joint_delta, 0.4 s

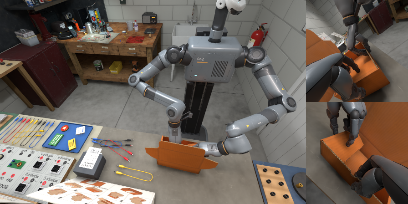R joints 18 58 -47 129 32 -76 59, 455 -160 46, -23 0 -97, 97 11 -23, 0, tips 17 37 123, 24 52 124, 6 49 123, -12 45 119. L joints 46 38 -54 98 88 -54 -40, 526 -36 70, -1 -18 -98, 0 98 -18, 26, tips 17 -19 124, 26 -78 125, 6 -44 75, -13 -40 66. Torso joints 724. Base. Camera 920 -189 831, -70 -15 -70, -16 99 -4

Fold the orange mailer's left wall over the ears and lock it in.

R498494490489500503498500t505535482i498480490m500493496r500498499 L521496479492474479530485t500490498i499510498m500500498r500500497 T499 B500500500
